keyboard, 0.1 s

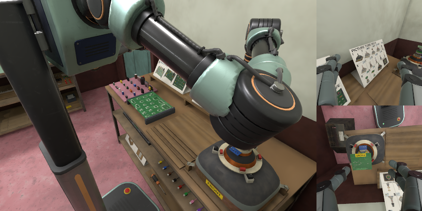R 272 357 512, 1 100 0, -52 0 86, 89, tips 0 -54 145, 12 53 147, -12 53 147. L 78 346 1074, 94 21 -27, -28 0 -96, 126, tips 0 75 145, 12 -74 147, -12 -74 147. Base. Camera 760, -2 56 83, 100 4 0

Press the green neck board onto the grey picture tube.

esc
